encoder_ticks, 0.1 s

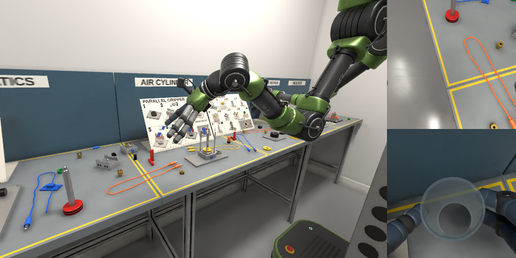R joints 3 34 62 43 -58 69, 828 -209 110, 67 -12 -73, -17 -99 0, 48, tips 0 -32 145, 12 33 146, -12 34 146. L joints 79 24 101 46 -88 79, 297 821 240, 24 65 -72, 94 -35 0, 126, tips 0 75 145, 12 -74 147, -12 -74 147. Torso joints 645. Base. Camera -148 1049 388, 79 -55 -29, -56 -83 3
2085,2432,2755,2537,1391,2838,48,0,-32,145,12,33,146,-12,34,146,2945,2316,3198,2572,1046,2942,126,0,75,145,12,-74,147,-12,-74,147,645,0,0,2048

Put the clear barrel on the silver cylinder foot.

2081,2421,2794,2524,1374,2862,34,0,-16,141,12,19,143,-12,20,143,2945,2316,3198,2571,1046,2941,126,0,75,145,12,-74,147,-12,-74,147,646,0,0,2048
